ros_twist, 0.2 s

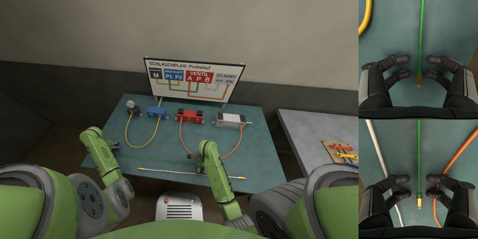R 317 -132 -3, 0 0 -100, 99 -11 0, 29, tips 18 -23 130, 18 23 130, -18 23 130, -18 -23 130. L 386 434 -3, 0 0 -100, -99 11 0, 29, tips 18 22 130, 18 -23 130, -18 -22 130, -18 22 130. Base. Head 0 54. Camera 104 0 776, 59 0 -81, 0 -100 0

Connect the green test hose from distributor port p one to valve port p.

right_twist: {linear: {x: -0.003, y: -0.012, z: 0.010}, angular: {x: 0.00, y: 0.00, z: 0.00}}
right_gripper: {position: 0.022}
right_thumb: {thumb_x: 0.000, thumb_y: 0.010, thumb_z: 0.000}
right_index: {index_x: 0.000, index_y: -0.010, index_z: 0.000}
right_middle: {middle_x: 0.000, middle_y: -0.015, middle_z: 0.000}
right_ring: {ring_x: 0.000, ring_y: 0.015, ring_z: 0.000}
left_twist: {linear: {x: -0.001, y: -0.015, z: 0.009}, angular: {x: 0.00, y: 0.00, z: 0.00}}
left_gripper: {position: 0.022}
left_thumb: {thumb_x: 0.000, thumb_y: -0.010, thumb_z: 0.000}
left_index: {index_x: 0.000, index_y: 0.010, index_z: 0.000}
left_middle: {middle_x: 0.000, middle_y: 0.016, middle_z: -0.005}
left_ring: {ring_x: 0.000, ring_y: -0.010, ring_z: 0.000}
cmd_vel: {linear: {x: 0.000, y: 0.000}, angular: {z: 0.00}}
head: {pan: 0.00, tilt: 0.00}
